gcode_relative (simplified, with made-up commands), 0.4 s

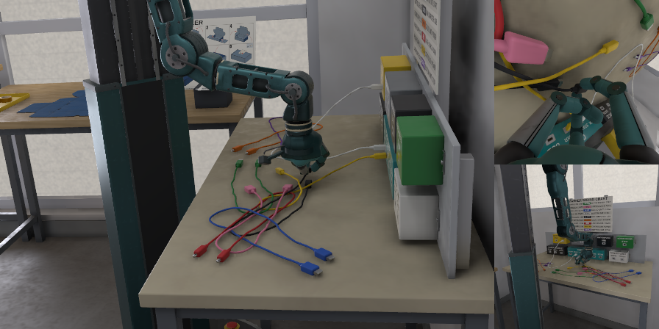R 240 277 27, -45 45 -77, -55 54 64, 23, tips 0 29 107, 13 8 150, -13 8 150. Base. Camera 1424 -544 554, -83 46 -33, 51 86 -7

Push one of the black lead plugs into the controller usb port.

G91 G1 X8.7 Y32.9 Z27.5 A0.3 B0.0 C-24.8 S8.7
